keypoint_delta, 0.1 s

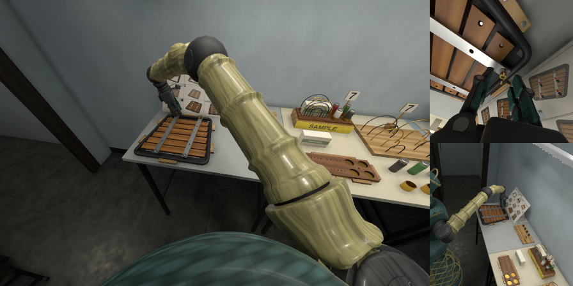R -230 534 812, 29 95 4, -17 1 98, 42. Base. Head -18 45. Camera 593, 0 71 71, 100 0 0

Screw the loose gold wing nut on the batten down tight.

R459515494579457514580456515 B500500499 E501500
